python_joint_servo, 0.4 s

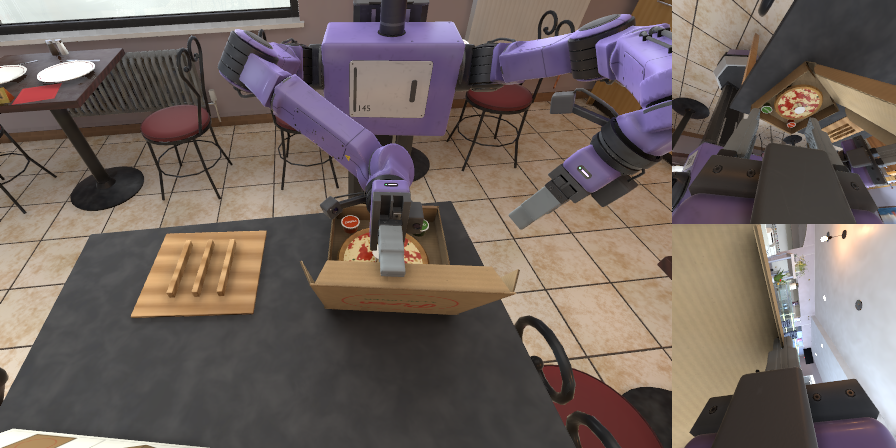R joints 116 11 58 83 -144 -72 45, 732 -17 1111, 100 1 5, -5 0 100, 2. L joints 122 27 62 51 6 -125 105, 591 203 1089, -17 -34 -92, 63 -76 17, 66. Torso joints 673. Base. Camera 988 -57 1455, -69 -7 -72, -8 100 -3
right.servo_j([2.030, 0.199, 1.013, 1.446, -2.520, -1.253, 0.780])
right.gripper.move(0.002)
left.servo_j([2.121, 0.476, 1.084, 0.888, 0.097, -2.186, 1.830])
left.gripper.move(0.066)
torso.move(0.673)
base.move(0.000, 0.000, 0.000)

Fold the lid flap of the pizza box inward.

right.servo_j([2.214, 0.368, 1.121, 1.925, -2.209, -1.567, 0.810])
right.gripper.move(0.000)
left.servo_j([2.122, 0.478, 1.084, 0.895, 0.092, -2.180, 1.828])
